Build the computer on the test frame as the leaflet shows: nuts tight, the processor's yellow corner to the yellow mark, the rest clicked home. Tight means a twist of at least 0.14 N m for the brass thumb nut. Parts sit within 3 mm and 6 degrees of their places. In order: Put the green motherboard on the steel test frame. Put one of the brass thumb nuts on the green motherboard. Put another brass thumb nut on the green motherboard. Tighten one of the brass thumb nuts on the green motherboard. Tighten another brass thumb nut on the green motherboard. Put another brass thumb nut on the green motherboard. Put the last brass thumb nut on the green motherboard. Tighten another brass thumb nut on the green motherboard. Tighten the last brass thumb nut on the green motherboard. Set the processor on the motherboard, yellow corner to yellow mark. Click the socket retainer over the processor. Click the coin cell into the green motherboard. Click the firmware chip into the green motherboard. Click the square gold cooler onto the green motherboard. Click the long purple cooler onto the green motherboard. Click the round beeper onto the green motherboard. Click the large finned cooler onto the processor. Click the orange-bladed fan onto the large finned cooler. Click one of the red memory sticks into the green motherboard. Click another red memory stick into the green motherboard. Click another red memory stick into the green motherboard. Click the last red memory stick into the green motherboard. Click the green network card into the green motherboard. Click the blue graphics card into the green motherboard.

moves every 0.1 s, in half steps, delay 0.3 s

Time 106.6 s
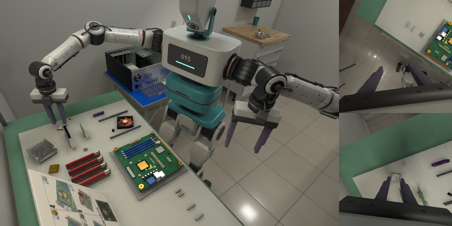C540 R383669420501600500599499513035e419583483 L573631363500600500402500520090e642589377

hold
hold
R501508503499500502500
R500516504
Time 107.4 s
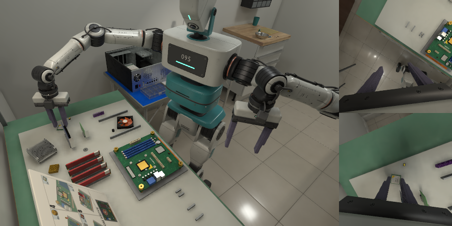C540 R383673421499600500599501514035e418584484 L573631363500600500402500520090e642589377

hold
R500500500
R500500500500500500465
hold
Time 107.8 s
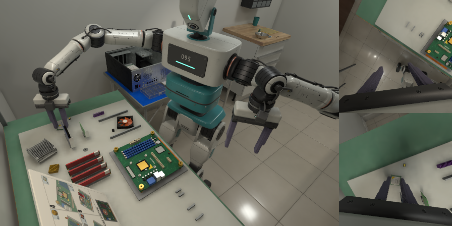C540 R383674421500600500599500513035e418585484 L573631363500600500402500520090e642589377

hold
hold
hold
hold
R500490500
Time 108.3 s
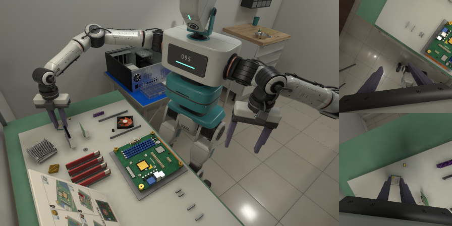C540 R383674421500600500599500513029e418585484 L573631363500600500402500520090e642589377

R500478500
R500460500
R503446499502496501500
R514432493502486501500
R529424486500472500500e506456500
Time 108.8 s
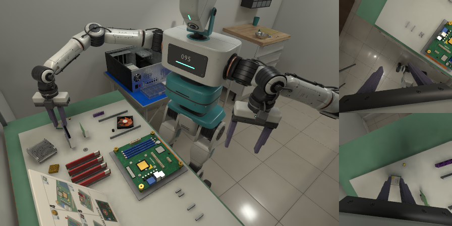C540 R383670421499600500599501513029e418582485 L573631363500600500402500520090e642589377

R543422479500458500500
R554430472501448498500
R565460466503436499500
R574490461502424501500
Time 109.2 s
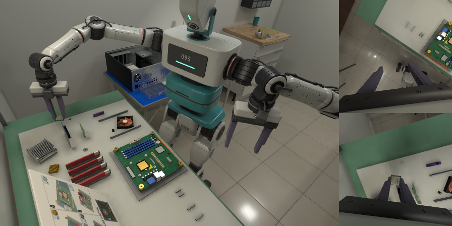C540 R387656418499600500596501528029e419576485 L573631363500600500402500520090e642589377

R578506461500420500500
R579508459501420498500
R579508459501420498500
R579506459500420500500
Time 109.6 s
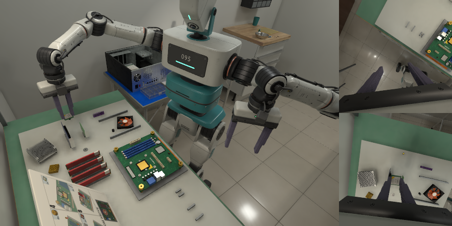C540 R404649409499600500564501577029e422571482 L573631363500600500402500520090e642588377

R579506459500420500500
R579508459500420500500
R579508459500420500500e521500459
R577506458498420499500
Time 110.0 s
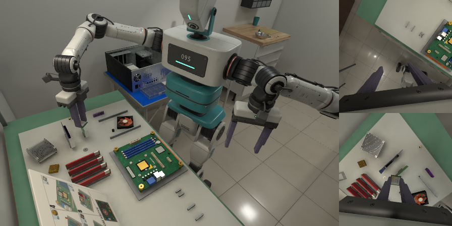C540 R422650400499600500508500600029e424572475 L573631363500600500402500520090e642588377

R577508458500420500500
R579510459500420500500 L500500500
R579508459500420500500
R579506459500418500500
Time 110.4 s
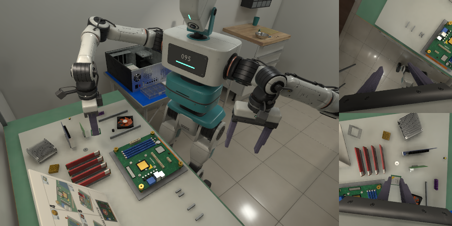C540 R439652391499600500449499586029e429573465 L573631363500600500402500520090e642588377

R577506458500418500500
R577510458500420500500
R577512458500420500500
R579512459500420500500
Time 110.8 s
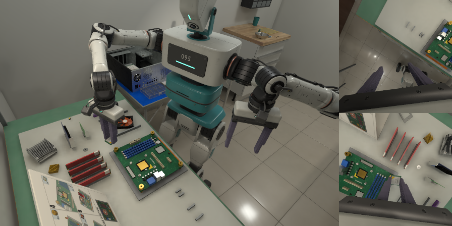C540 R456654382499600500408499540029e437576454 L573631363500600500402500520090e642588377

R577514458500420500500
R575520459500420500500
R571530464498426499500
R560540468498438499500
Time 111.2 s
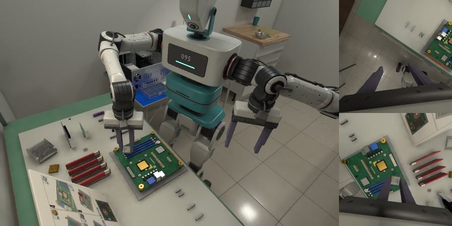C540 R474657373499600501402499481029e449580443 L573631363500600500402500520090e642588377

R536536480500464500500
R511528494500488500500
R498516499
hold
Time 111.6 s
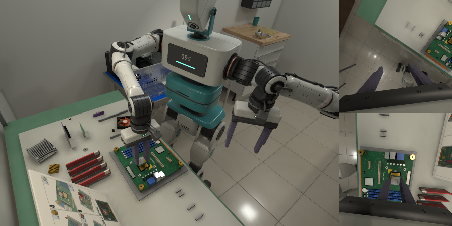C540 R486664367499600501420500440029e460587436 L573631363500600500402500520090e642588377

hold
hold
hold
R500500500
R502500501502500501500
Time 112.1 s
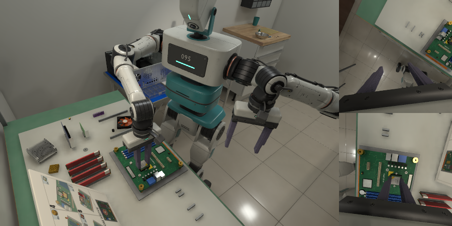C540 R486666366500600500420500440029e460588436 L573631363500600500402500520090e642588377

R503502499
hold
R500504500
R500504500
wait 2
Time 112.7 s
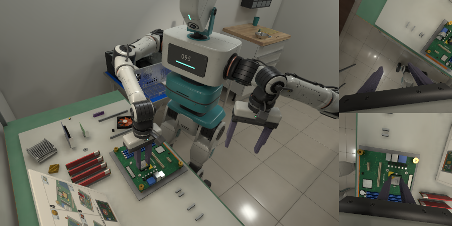C540 R486667366499600501420500440029e461588435 L573631363500600500402500520090e642588377

hold
R500500500500500500510
R500500500500500500506
hold
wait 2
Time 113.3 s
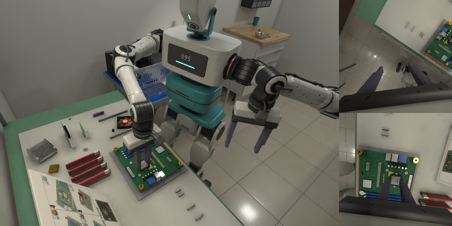C540 R486667366499600501420500440029e461588435 L573631363500600500402500520090e642588377

hold
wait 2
R500486500
R500472500
R500464500
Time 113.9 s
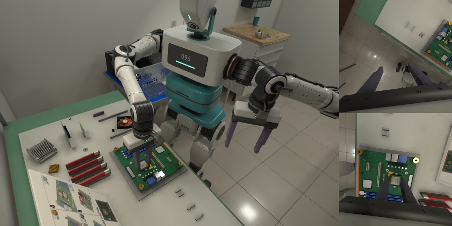C540 R486667366499600501420500440035e461588435 L573631363500600500402500520090e642588377

R500466500
R500466500
R500468500
R499480502
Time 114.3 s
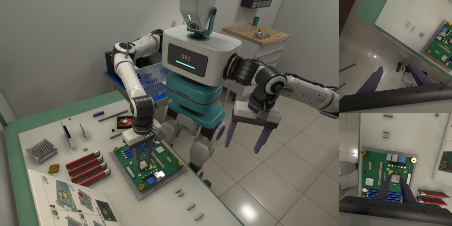C540 R486660366499600501420500440035e460585436 L573631363500600500402500520090e642588377

hold
R500500500
hold
hold
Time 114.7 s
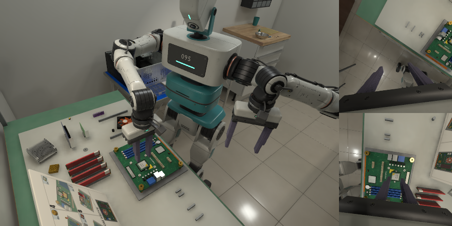C540 R486656366499600501420500440035e460582436 L573631363500600500402500520090e642588377

B500500505
B500500513
B500500523
R503500499 B500500532
L502500501 B500500540
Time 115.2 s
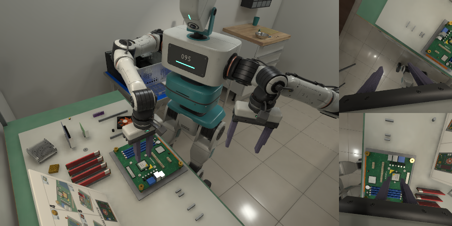C540 R488656365499600501421500439035e461582434 L575631363500600500402500519090e644588379

B500500548
L502500501 B500500555
B500500562
R503500499 B500500567
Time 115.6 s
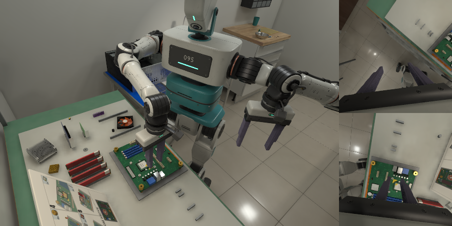C540 R502656359499600501429500430035e467582425 L589631367500600500400500507090e655588391

L502500501 B500500572
B500500576
B500500578
B500500579
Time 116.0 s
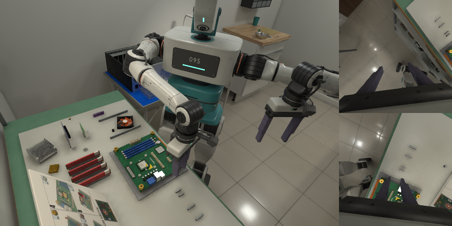C540 R528656352499600501445500417035e480583409 L610631378500600500401500487090e671589415

B500500580
B500500580
B500500578
B500500575
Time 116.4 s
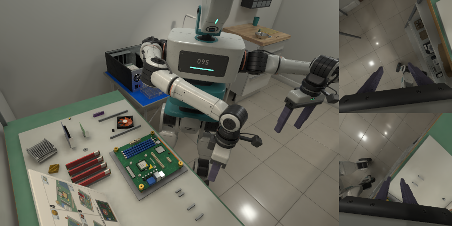C540 R559656351499600501466500406035e499583395 L633631396500600500407500463090e683589447

B500500571
B500500566
B500500560
B500500553
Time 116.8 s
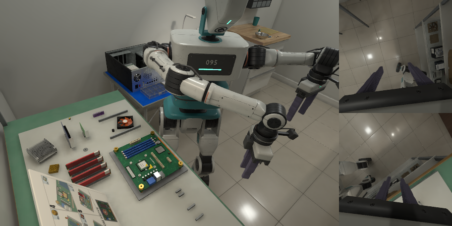C540 R588656358498600500489500401035e519583386 L650631418500600500418500443090e686589479

R498500499 B500500546
L499500497 B500500538
B500500530
B500500521
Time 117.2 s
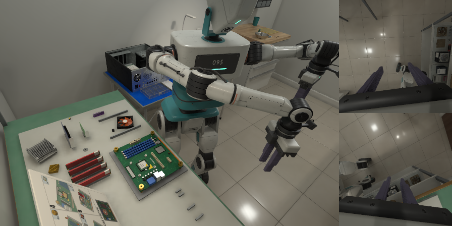C540 R607656366498600500506500400035e535583383 L658631436500600500429500430090e684589502

R498500499 B500500511
L499500497
R499500497
L500500500
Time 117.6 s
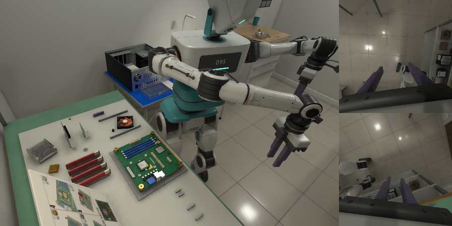C540 R615656370499600500512500401035e541582382 L661631444500600500434500425090e682589511

hold
hold
hold
R463498507501508498519
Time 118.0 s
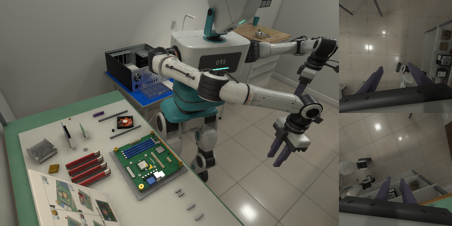C540 R614656370499600500512500401035e541582382 L661631443500600500434500425090e682588511

R425496515500518496500
R403496517501522492500
R397500521501524492500
R394502522502526494500
R393502519502526494500
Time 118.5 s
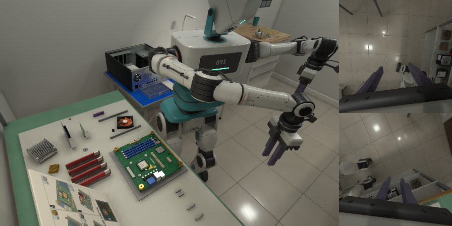C540 R604655372501600499504499400035e525579374 L661631443500600500434500425090e682588511

R392502517500524494500
R391504514500524494500
R390504510500524494500
R392504506500526496500e383496517
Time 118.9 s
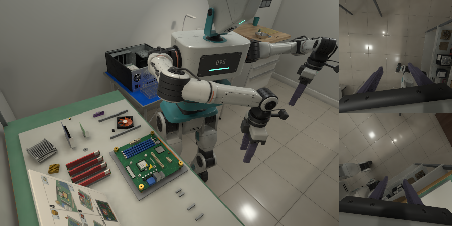C540 R581656376507600498485499401054e499576369 L661631443500600500434500425090e682588511

R391502503500526496500e385500529
R392502500500524496500e377512539
R392504495498524495500e376520551
R392504491498524495500e379524565
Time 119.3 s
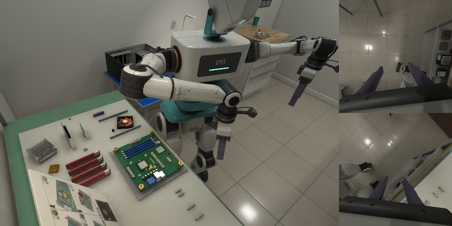C540 R561656377512599496469500405054e479576371 L661631443500600500434500425090e682588511

R393504487498524495500
R395502483497524497500
R393504481497522497500
R393504476495522496500
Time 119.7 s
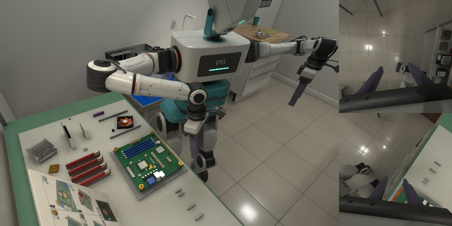C540 R537657376516598492452500412054e452580382 L661631443500600500434500425090e682588511

R393504472495524496500
R396502469496524499500
R396502464496522499500
R397504461494522498500e475538589
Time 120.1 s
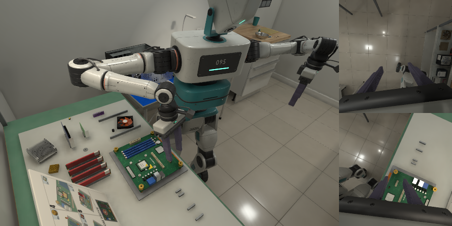C540 R513657372518597486438500422054e429590405 L661631443500600500434500425090e682588511

R398504459494522498500e485538576
R399502457494522498500e493532560
R398502454494522498500
R398502452494522498500
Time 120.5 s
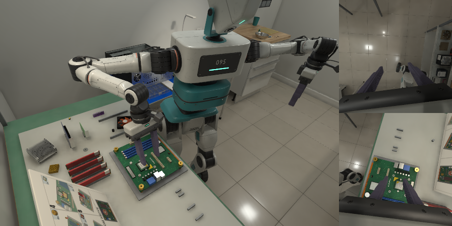C540 R491658365518596480425500434054e421599427 L661631443500600500434500425090e682589511

R400502453494522498500
R401502451494520498500e500512515
R403502448494520498500e501510503
R403502448494522500500e501502492
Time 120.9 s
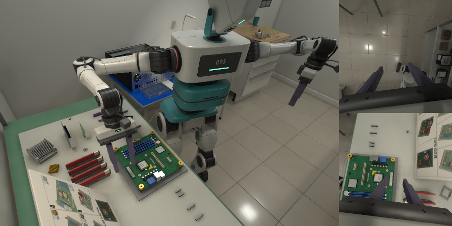C540 R468659355517595473415500447054e419604438 L661631443500600500434500425090e682588511

R403504448494522500500e501498487
R403504446494520500500e501496481
R404512444494520500500e502492475
R408520445494520500500e502490468
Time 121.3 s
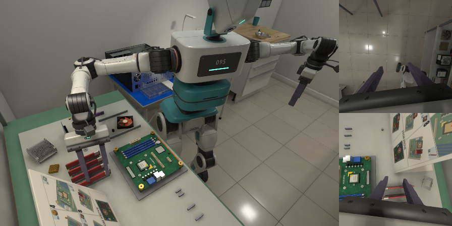C540 R444659343514593467407501463054e420605438 L661631443500600500434500425090e682588511

R416528451494518500500e503492471
R428532458495514502500
R458530475495508502500
R487526490
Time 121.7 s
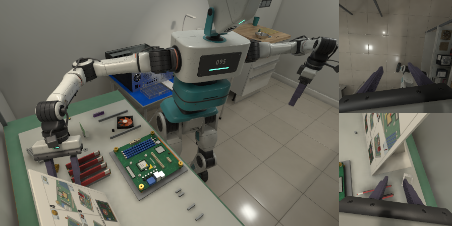C540 R425662333511592462403501475054e420603434 L661631443500600500434500425090e682588511

R501516498
hold
hold
hold
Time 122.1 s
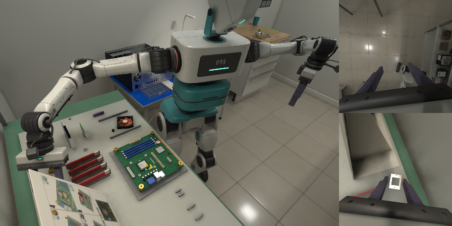C540 R415669327508591459402500481054e420602430 L661631443500600500434500425090e682588511

hold
R497510501500502500500
R494518504
R497518503
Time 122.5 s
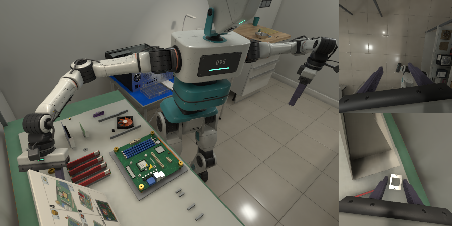C540 R416669327508591458402500481054e420602430 L661631443500600500434500425090e682588511

R499516502
R500510500503500499500
R500506500
R501502498500500500500
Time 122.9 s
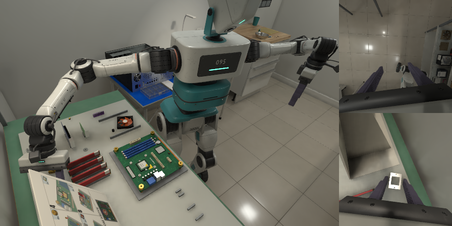C540 R415673328507591458402500482054e420602430 L661631443500600500434500425090e682588511

R500502500
hold
R499500502500500500460
R500500500500500500460
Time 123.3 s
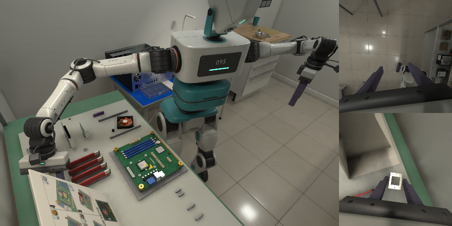C540 R415674328508591459402500482054e420602429 L661631443500600500434500425090e682588511

R500500500500500500460
R500500500500500500460
R500500500500500500490
R500500500500500500490
R500500500500500500490
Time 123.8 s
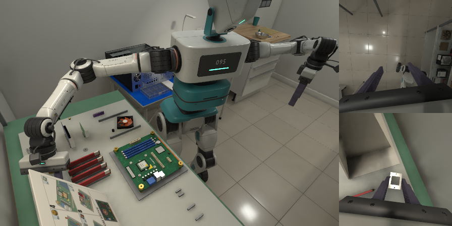C540 R415674328508591459402500482043e420602429 L661631443500600500434500425090e682588511

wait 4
R500488500
R496478505
R484480530e496514531
R470490557e495526554
R462500569e498528568
R463508565e500520558
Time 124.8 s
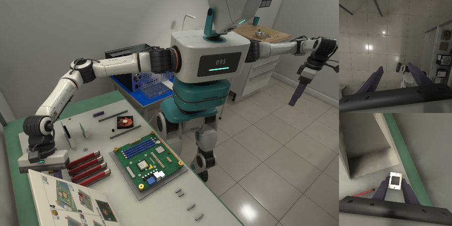C540 R414671329508591459402500482043e420603432 L661631443500600500434500425090e682588511

R477512540
R493512512
R500512500
R500510500
